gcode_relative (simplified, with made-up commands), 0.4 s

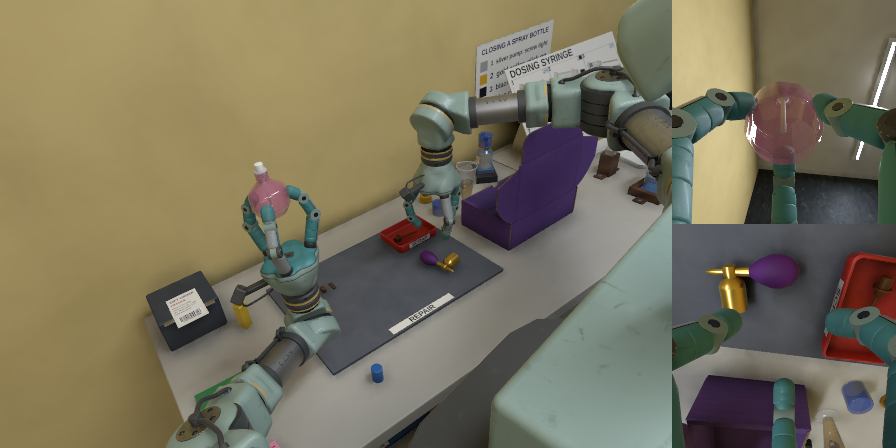R 546 -361 90, 1 0 -100, 87 -50 0, 66, tips 0 -41 147, 35 20 146, -35 21 147. L 527 18 342, 9 3 100, -75 66 5, 43, tips 0 29 146, 26 -15 146, -25 -14 146. Base. Camera 20 278 668, 67 -48 -56, -65 -75 -14

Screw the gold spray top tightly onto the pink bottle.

T1 G91 G1 X-23.7 Y13.9 Z-0.9 A0.6 B-1.7 C-25.0 S66.4
T2 G91 G1 X0.0 Y0.0 Z0.0 A0.0 B0.0 C0.0 S27.8
